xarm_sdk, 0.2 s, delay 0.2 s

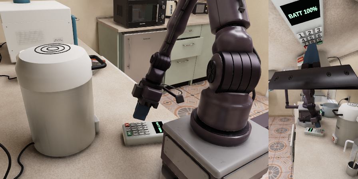R 239 63 85, -4 37 -93, -93 33 17, 0. Camera -254 377 482, 76 -45 -46, -49 -87 3
arm.set_servo_cartesian([239.2, 63.0, 84.8, 169.8, 19.7, -112.8])
arm.set_gripper_position(0)

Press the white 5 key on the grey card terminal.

arm.set_servo_cartesian([239.8, 73.0, 58.7, 169.3, 19.7, -112.9])
arm.set_gripper_position(1)
